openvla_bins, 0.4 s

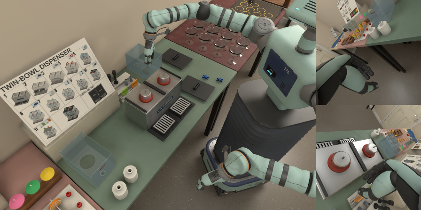R -36 -235 1156, 7 42 90, -34 86 -38, 20, tips 13 23 104, 18 55 105, 4 56 105. L 187 316 880, -1 63 78, 94 -27 22, 15, tips 13 -25 105, 18 -53 105, 4 -53 105. Base. Camera 1807, 1 -62 -78

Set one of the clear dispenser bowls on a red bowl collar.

138 108 143 139 94 81 63 128 128 128 128 128 128 128 128 128 128 128 128 128 128 128 48 128 128 128 128 128 128 128 128 128 128 128 128
